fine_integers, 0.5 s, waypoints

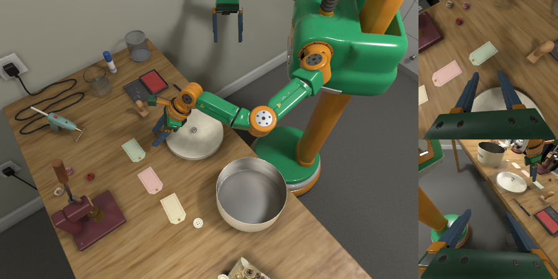R 347 -61 126, -14 80 -58, 97 24 10, 80. L 532 345 51, 56 16 -81, 26 -97 -1, 44. Camera 256 797 838, 11 -51 -86, -99 -16 -3
34686,-6064,12570,-13871,-18665,-8198,8000,53187,34543,5142,-28829,-3785,-9203,4400

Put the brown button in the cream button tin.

34696,-6077,12564,-13870,-18671,-8213,8000,54146,30704,3252,-29576,-1031,-9429,4400
